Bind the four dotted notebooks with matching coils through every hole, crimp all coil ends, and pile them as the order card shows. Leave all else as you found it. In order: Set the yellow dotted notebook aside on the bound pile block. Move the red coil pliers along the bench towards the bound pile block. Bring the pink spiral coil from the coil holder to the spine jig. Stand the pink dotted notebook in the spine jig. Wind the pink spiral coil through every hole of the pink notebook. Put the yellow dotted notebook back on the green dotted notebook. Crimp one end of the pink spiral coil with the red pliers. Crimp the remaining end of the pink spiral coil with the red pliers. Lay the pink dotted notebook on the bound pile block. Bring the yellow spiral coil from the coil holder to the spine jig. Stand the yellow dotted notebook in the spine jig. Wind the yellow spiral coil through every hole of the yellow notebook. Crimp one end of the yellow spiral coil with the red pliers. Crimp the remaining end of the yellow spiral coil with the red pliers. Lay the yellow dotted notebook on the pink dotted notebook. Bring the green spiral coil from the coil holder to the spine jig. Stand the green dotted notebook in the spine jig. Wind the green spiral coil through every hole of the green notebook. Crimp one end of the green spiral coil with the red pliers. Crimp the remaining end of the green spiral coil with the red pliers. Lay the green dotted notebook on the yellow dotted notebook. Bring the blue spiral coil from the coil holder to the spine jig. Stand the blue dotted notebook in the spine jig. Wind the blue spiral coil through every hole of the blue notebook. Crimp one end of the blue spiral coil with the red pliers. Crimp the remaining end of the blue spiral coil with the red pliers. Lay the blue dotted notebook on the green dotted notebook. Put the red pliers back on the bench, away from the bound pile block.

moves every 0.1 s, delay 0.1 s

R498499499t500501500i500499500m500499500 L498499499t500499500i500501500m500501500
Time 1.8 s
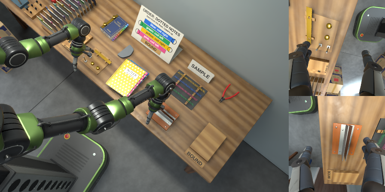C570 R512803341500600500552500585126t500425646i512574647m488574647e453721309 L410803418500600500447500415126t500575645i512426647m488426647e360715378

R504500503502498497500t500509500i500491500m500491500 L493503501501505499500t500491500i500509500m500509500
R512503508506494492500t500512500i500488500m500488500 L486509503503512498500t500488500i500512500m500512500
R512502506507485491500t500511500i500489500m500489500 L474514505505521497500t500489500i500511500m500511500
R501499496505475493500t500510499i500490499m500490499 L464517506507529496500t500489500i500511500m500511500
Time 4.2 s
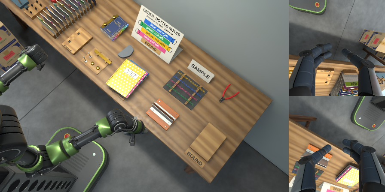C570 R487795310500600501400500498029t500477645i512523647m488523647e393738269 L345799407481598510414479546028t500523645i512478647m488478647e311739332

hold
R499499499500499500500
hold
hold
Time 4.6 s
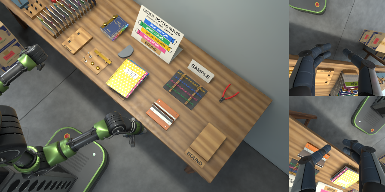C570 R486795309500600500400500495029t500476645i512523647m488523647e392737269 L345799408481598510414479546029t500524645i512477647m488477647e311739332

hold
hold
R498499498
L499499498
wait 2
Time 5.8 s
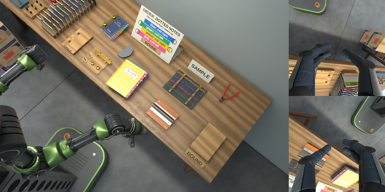C570 R486795309500600500400500495029t500476645i512523647m488523647e392737269 L345799407482598510414479546029t500524645i512477647m488477647e311739332

B510480496
B514472495
B517464493
B521458492
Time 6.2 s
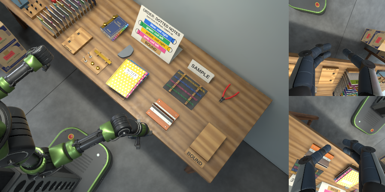C570 R498794306501600500400501496029t500476645i512523647m488523647e403737267 L358799406482598510414479547029t500524645i512477647m488477647e324739331

B523452491
B526447490
B528442489
B530439488
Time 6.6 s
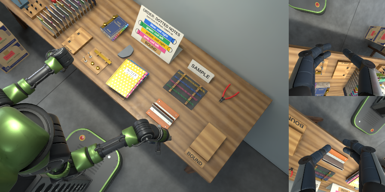C570 R522795299501600500400501499029t500476645i512523647m488523647e426737263 L385799403482598510416479550029t500524645i512477647m488477647e348739330

B531436487
B532434487
B533433487
B533434487
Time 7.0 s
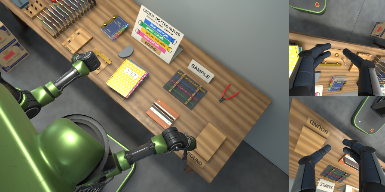C570 R553795290500600500400500503029t500476645i512523647m488523647e455737257 L420799399482598511418479553029t500524645i512477647m488477647e380739326

B532435487
B531437488
B529440489
B527444489
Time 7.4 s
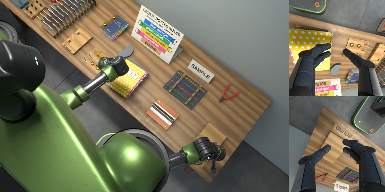C570 R582795279500600500400500506029t500476645i512523647m488523647e483737250 L453799393482598512420479556029t500524645i512477647m488477647e410739322

B525449490
B523455491
B519461493
B515468494
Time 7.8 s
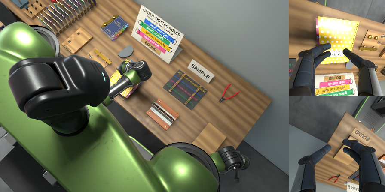C570 R603795271500600500400500509029t500476645i512523647m488523647e503737245 L477799388483598512421479558029t500524645i512477647m488477647e432739318

B512475495
B509483496
R497498500 B505491498
hold
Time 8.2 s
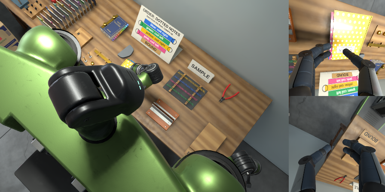C570 R612795267500600500400500510029t500476645i512523647m488523647e511737242 L487799386483598512422479558029t500524645i512477647m488477647e441739317

hold
hold
hold
hold
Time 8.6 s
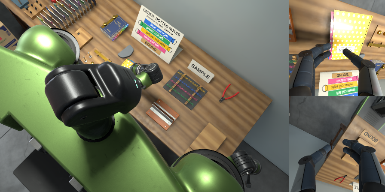C570 R610795268501600500400501510029t500476645i512523647m488523647e511737242 L486799386483598512422479558029t500524645i512477647m488477647e441739317

L501502499
L499512500
L497525501
L495535501500499500500
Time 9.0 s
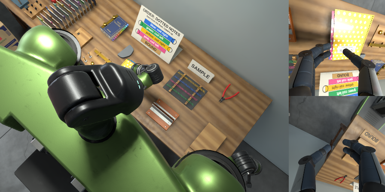C570 R611795267500600500400500510029t500476645i512523647m488523647e511737242 L486802386483598512422479559029t500524645i512477647m488477647e442739317

L495538502
L494535503
L493529504
L487518508
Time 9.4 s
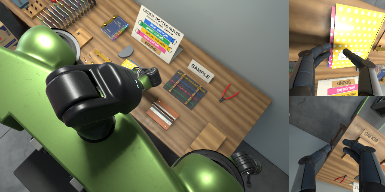C570 R611795268500600500400500510029t500476645i512523647m488523647e511737242 L484814388483598512421479558029t500524645i512477647m488477647e444739319

L482509511
L478502514
L478500514
L483500511
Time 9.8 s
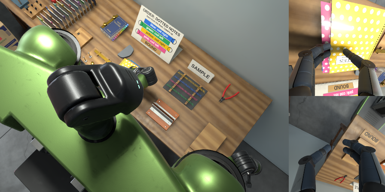C570 R611795267500600500400500510029t500476645i512523647m488523647e511737242 L478816392483598512421479558030t500524645i512477647m488477647e443739318

L491498506
L496489502500500498500
L497480502497500495500
L487480508491500487500
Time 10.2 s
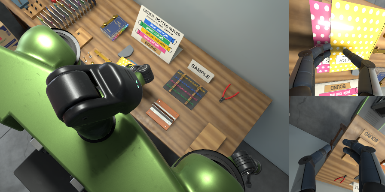C570 R611795268500600500400500510029t500476645i512523647m488523647e511737242 L476814394485598511421481558030t500524645i512477647m488477647e442739316

L475486516484500479500
L465493524479500472500
L461495529477500469500
L459496531477500467500
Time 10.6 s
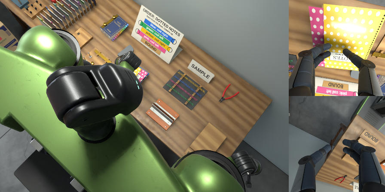C570 R611795267500600500400500510029t500476645i512523647m488523647e511737242 L468811399513599489420517558030t500524645i512477647m488477647e443739316

L458497531477500467500
L459497530477500467500
L460497528478500469500
L466497524481500473500
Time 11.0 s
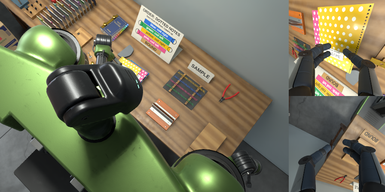C570 R611795268500600500400500510029t500476645i512523647m488523647e511737242 L455810409548580465435560547030t500524645i512477647m488477647e444738336

L473497518485500479500
L484497510491500488500
hold
hold
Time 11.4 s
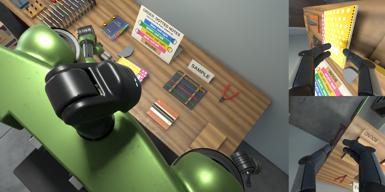C570 R611795268501600500400501510029t500476645i512523647m488523647e511737242 L448809414562564455448577538030t500524645i512477647m488477647e439733351

hold
L500499498501500500500
L500500499
hold
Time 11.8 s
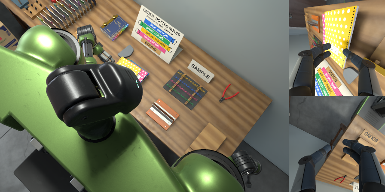C570 R611795268500600500400500510029t500476645i512523647m488523647e511737242 L448809414562564455448577538030t500524645i512477647m488477647e439733351

L500500499500500500500
L500499499
hold
hold
hold
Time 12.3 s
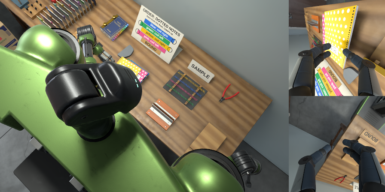C570 R611795268500600500400500510029t500476645i512523647m488523647e511737242 L448809414562564455448577538030t500524645i512477647m488477647e439733351

L499511499
L499523498
L502529496
L505526494
L510517491
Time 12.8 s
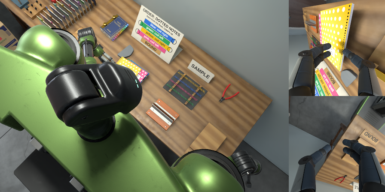C570 R611795268500600500400500510029t500476645i512523647m488523647e511737242 L449816413562564455448577538030t500524645i512477647m488477647e438732354

L513509489
L511503490
hold
hold
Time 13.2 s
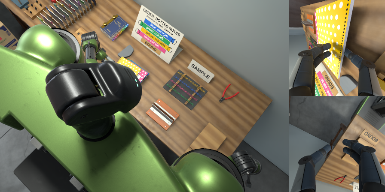C570 R611795268500600500400500510029t500476645i512523647m488523647e511737242 L452819411562564455448577538030t500524645i512477647m488477647e440733351

Li500505500m500505500
Li500506500m500506500
hold
Li500506500m500506500
